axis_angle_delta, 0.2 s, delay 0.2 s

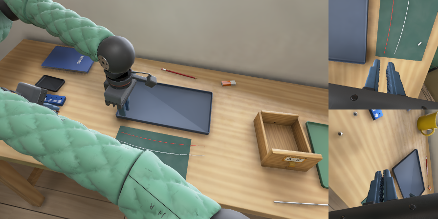R 425 282 169, 46 40 -79, 59 52 61, 4. L 615 230 132, 0 1 -100, -70 -71 -1, 14. Camera 498 -210 678, 33 55 -77, 89 -46 5

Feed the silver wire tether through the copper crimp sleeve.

right position: -0.7 0.5 0.2; rotation: 0.80 -0.59 0.09 1.4; gripper: 0.6
left position: -1.1 -4.5 -5.6; rotation: -0.99 0.15 -0.05 0.2
